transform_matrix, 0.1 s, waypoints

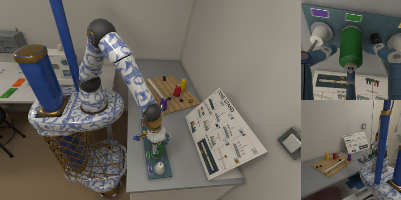R 415 -278 957, 24 3 -97, 32 94 11, 60, tips 0 -38 146, 33 19 147, -33 19 146. Base. Camera 274 -671 1603, 13 74 -66, 99 -10 9
matrix: -0.915 0.324 0.239 0.415 0.341 0.940 0.028 -0.278 -0.216 0.107 -0.971 0.957; gripper: 0.060; thumb: 0.000 -0.038 0.146; index: 0.033 0.019 0.147; middle: -0.033 0.019 0.146
base: 0.000 0.000 0.000

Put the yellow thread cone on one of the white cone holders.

matrix: -0.913 0.330 0.240 0.415 0.345 0.938 0.026 -0.278 -0.217 0.107 -0.970 0.990
